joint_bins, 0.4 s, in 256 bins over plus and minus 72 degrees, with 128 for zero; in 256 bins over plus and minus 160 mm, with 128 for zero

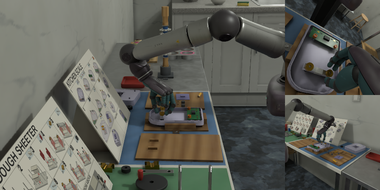R joints -44 68 -51 61 -133 -107 -4, 514 197 58, 1 0 -100, -100 -5 -1, 23, tips 15 28 125, 24 66 126, 6 66 125, -10 40 66, -22 39 59. Torso joints 638. Base. Camera 60 1636 641, 33 -89 -33, -94 -34 -2

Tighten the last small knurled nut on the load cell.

103 127 116 145 100 156 57 62 128 128 128 128 128 128 128 128 128 128 128 128 128 128 128 127 128 128 128
